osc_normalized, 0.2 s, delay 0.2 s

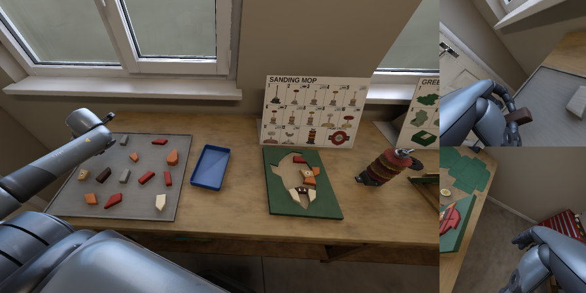R 488 -586 1220, -12 21 -97, -13 -97 -19, 96, tips 17 -13 122, 29 106 123, 6 107 125, -18 107 121. L 358 670 839, 0 0 -100, 5 -100 0, 6, tips 17 -29 108, 25 -58 109, 6 -45 63, -14 -42 57. Base. Head 22 48. Camera 123 29 1379, 62 25 -74, 37 -93 0

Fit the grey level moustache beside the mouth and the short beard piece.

[0.000, 0.000, 0.000, 0.000, 0.000, 0.000, -1.00, 0.000, 0.000, 0.000, 0.000, 0.000, 0.000, 0.000, 0.000, 0.000, 0.000, 0.000, 0.000, -0.002, -0.002, -0.052, 0.000, 0.000, 0.000, 1.00, 0.000, 0.000, 0.000, 0.000, 0.000, 0.000, 0.000, 0.000, 0.000, 0.000, 0.000, 0.000, 0.000, 0.000, 0.000, 0.000, 0.000]
